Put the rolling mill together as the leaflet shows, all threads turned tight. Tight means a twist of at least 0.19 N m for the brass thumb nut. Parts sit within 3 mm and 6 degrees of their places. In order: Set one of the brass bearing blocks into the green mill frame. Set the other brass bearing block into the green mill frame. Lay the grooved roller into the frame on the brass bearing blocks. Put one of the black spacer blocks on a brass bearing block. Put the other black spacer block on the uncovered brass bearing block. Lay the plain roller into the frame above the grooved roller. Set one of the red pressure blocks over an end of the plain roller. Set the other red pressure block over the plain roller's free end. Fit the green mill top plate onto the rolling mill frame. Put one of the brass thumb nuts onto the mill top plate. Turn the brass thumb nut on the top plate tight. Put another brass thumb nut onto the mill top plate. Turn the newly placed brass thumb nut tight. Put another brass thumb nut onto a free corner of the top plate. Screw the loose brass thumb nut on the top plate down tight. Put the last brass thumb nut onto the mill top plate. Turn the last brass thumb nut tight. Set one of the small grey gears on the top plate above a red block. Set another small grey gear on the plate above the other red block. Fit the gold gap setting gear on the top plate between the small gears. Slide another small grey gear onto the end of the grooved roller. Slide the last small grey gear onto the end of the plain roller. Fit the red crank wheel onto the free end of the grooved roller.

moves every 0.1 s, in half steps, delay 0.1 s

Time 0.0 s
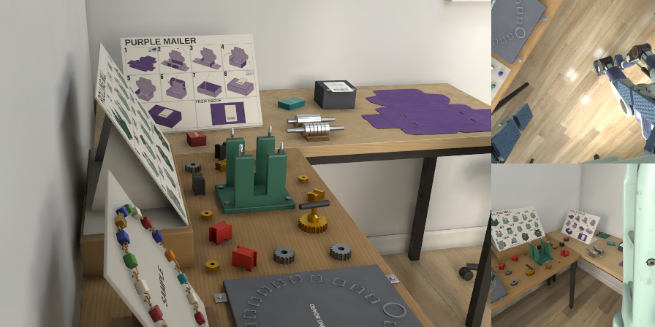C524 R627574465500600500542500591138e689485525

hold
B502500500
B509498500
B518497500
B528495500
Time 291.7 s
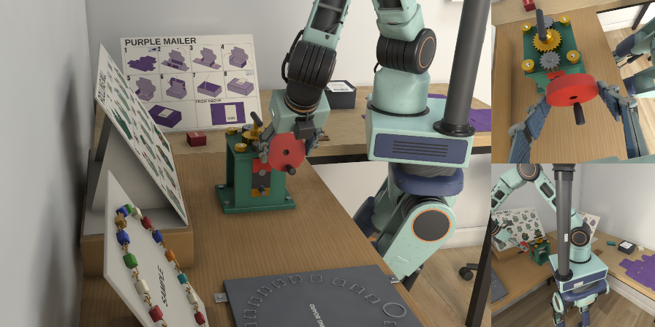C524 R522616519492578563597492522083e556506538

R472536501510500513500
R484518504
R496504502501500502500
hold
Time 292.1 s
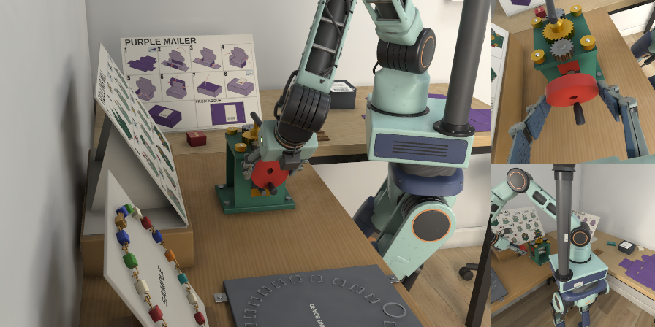C524 R515624518485571569598500521083e553515529

hold
R500522504
R499544509
R498556512
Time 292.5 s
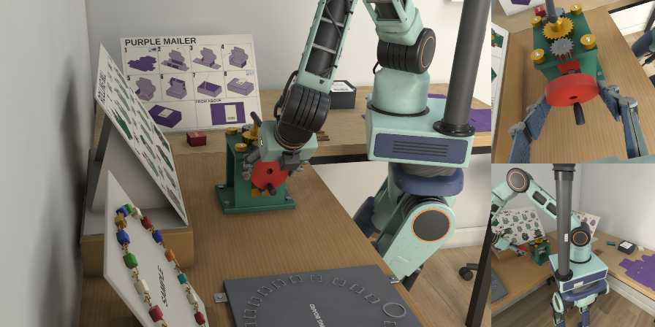C524 R515626518485571569598500521083e553516529

R500558511
R499558513
R499554513497500499500
R498532516
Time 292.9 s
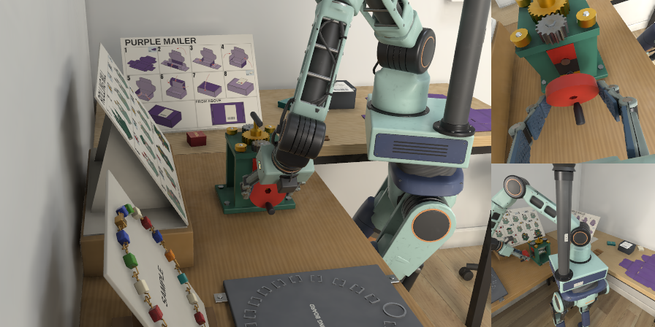C524 R515639521485571569598500521083e550522525

R497512519
R496502521
R495500519
R496498521
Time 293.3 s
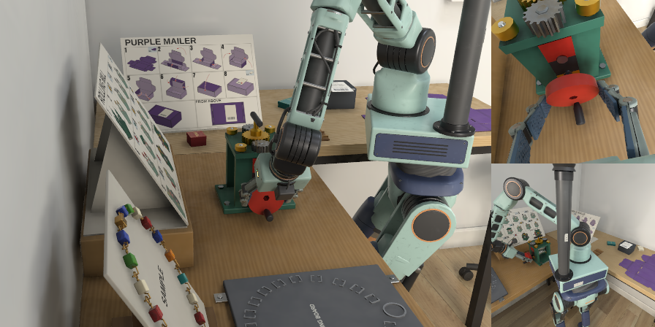C524 R514644525485572568598500521083e549523526

R495498524
R496498523
R497498519
R497500510
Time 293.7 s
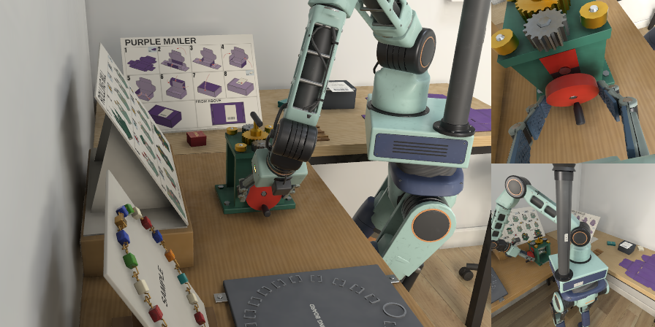C524 R513643530486572568598500521083e548521528

hold
hold
R500500500500500500510
R500500500500500500509
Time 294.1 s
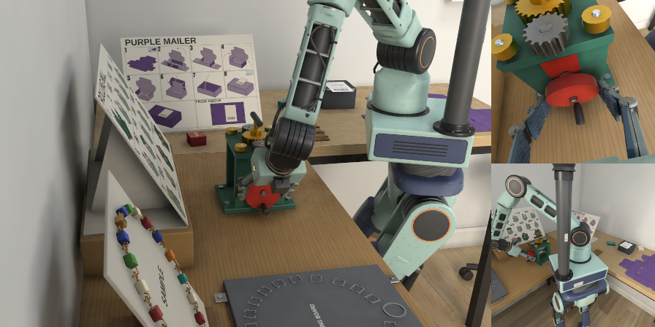C524 R513643531486572568598500521083e548521528

hold
hold
hold
hold
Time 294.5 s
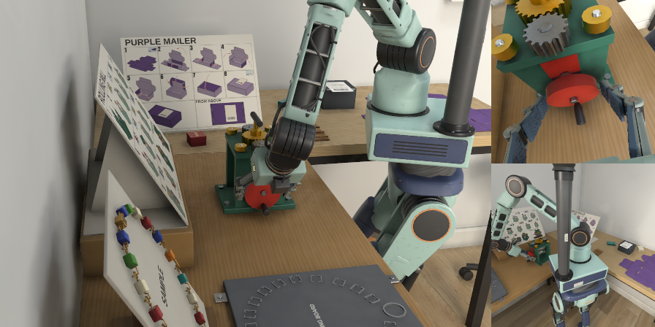C524 R513643531486572568598500521092e548521528

hold
hold
hold
hold
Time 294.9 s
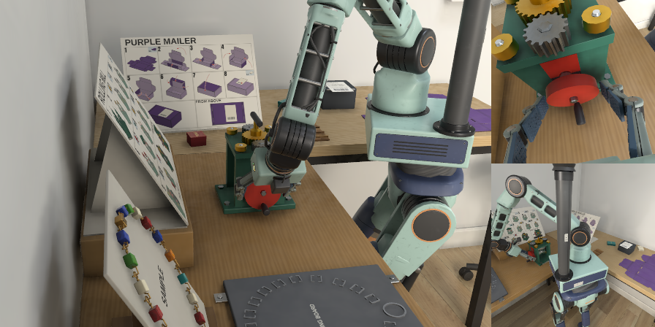C524 R513643531486572568598500521092e548521528

R505490481
R509478459
R512458445
R512440439500500500540
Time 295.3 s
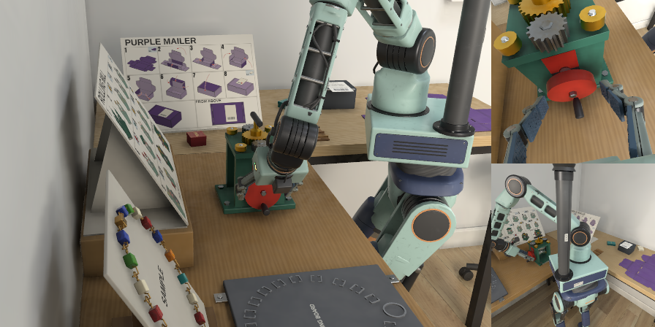C524 R514641527486572568598500521092e549521527

R513430441500500500540e516486502
R514432445500500500540
R511452452502502499538
R508474462
